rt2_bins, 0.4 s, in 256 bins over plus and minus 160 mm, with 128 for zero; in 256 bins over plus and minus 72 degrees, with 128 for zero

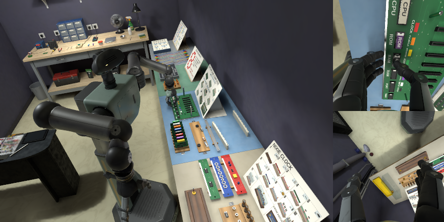R 429 -523 452, 0 0 -100, 0 100 0, 126, tips 0 -75 145, 23 74 147, 0 74 147, -23 74 147. L 132 623 44, 0 1 -100, 89 46 1, 22, tips 0 21 145, 23 -19 146, 0 -19 147, -23 -18 146. Base. Camera 789 -895 1188, -35 73 -59, 93 34 -13

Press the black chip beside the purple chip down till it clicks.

0 128 128 128 128 128 128 0 128 128 128 128 128 128 128 128 128 128 128 128 128 127 125 128 128 128 209 128 128 128 128 128 128 128 128 128 128 128 128 128 128 128
